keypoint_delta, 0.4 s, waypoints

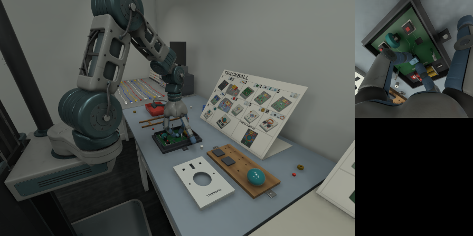R -10 389 630, 4 100 -6, 81 1 59, 17, tips 0 -18 157, 111 0 148, 0 18 157, -117 0 145. Base. Camera 1224, -1 45 90, 100 2 0

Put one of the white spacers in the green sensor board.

R500498500496500497504500503t500499500i510500493m500502500r494500495 B500500500
